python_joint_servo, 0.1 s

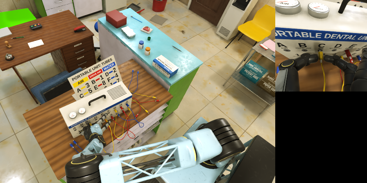R joints -64 82 -32 107 54 -24 113, 690 218 120, 72 -30 -63, -29 -95 12, 13, tips 0 -19 158, 30 124 157, 0 17 160, -30 128 153. Torso joints 901. Base. Camera 146 449 1303, 36 -47 -80, -70 -71 9
arm.servo_j([-1.125, 1.439, -0.552, 1.871, 0.939, -0.421, 1.973])
arm.gripper.move(0.013)
arm.move_thumb(0.000, -0.019, 0.158)
arm.move_index(0.030, 0.124, 0.157)
arm.move_middle(0.000, 0.017, 0.160)
arm.move_ring(-0.030, 0.128, 0.153)
torso.move(0.901)
base.move(0.000, 0.000, 0.000)

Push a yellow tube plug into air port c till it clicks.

arm.servo_j([-1.127, 1.437, -0.530, 1.903, 0.876, -0.489, 2.017])
arm.move_index(0.030, 0.125, 0.157)
arm.move_ring(-0.030, 0.124, 0.157)
torso.move(0.900)
